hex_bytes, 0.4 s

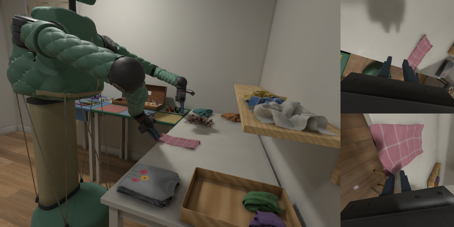R -45 409 992, 69 66 -31, 60 -75 -27, 16. L 107 296 1216, 10 91 -41, -3 -41 -91, 30. Base. Camera 1213, 2 25 97, 100 -8 0

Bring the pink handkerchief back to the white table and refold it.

7E88017868057FC7FCCBD800800800800800800BA2800800800
